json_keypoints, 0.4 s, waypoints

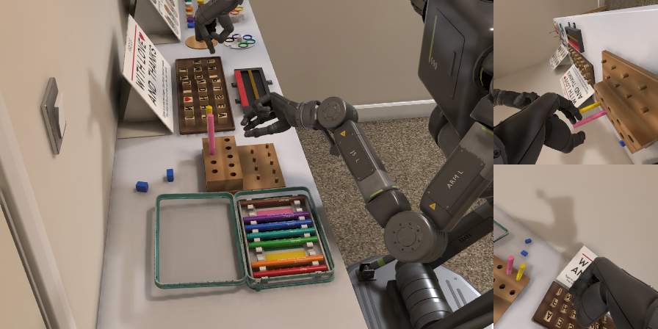R 564 -254 252, 0 0 -100, 100 5 0, 0, tips 21 44 80, 18 47 124, 6 44 75, -10 40 67, -22 39 60. L 489 -54 140, 93 6 -36, -6 100 0, 20, tips 15 -30 125, 24 -64 126, 6 -65 126, -10 -40 66, -21 -39 60. Base. Camera 574 1014 851, -6 -79 -61, -100 8 -1
{"right": {"points": [563.7, -254.0, 372.0, 553.5, -254.2, 252.0, 573.5, -253.2, 252.0], "thumb": [21.2, 43.9, 80.3], "index": [17.7, 47.3, 124.4], "middle": [6.0, 43.5, 74.6], "ring": [-10.2, 40.1, 66.5], "little": [-22.1, 38.8, 59.6]}, "left": {"points": [377.5, -60.5, 183.3, 488.1, -34.1, 140.1, 490.5, -73.7, 140.1], "thumb": [15.1, -29.7, 124.6], "index": [23.8, -64.1, 125.7], "middle": [6.4, -64.8, 125.6], "ring": [-9.7, -40.0, 66.0], "little": [-21.1, -38.9, 59.8]}, "base": [0.0, 0.0, 0.000]}

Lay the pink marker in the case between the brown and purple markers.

{"right": {"points": [563.7, -254.0, 372.0, 553.6, -254.2, 252.0, 573.6, -253.2, 252.0], "thumb": [21.4, 44.6, 80.3], "index": [17.3, 47.9, 124.1], "middle": [6.0, 43.5, 74.5], "ring": [-10.4, 39.9, 67.0], "little": [-21.6, 38.7, 60.3]}, "left": {"points": [428.7, -96.6, 132.1, 546.5, -70.6, 115.8, 548.5, -110.9, 115.7], "thumb": [15.2, -29.6, 124.6], "index": [23.8, -63.6, 125.7], "middle": [6.3, -64.4, 125.5], "ring": [-9.7, -39.8, 65.9], "little": [-20.8, -38.8, 59.9]}, "base": [0.2, -0.1, 0.000]}
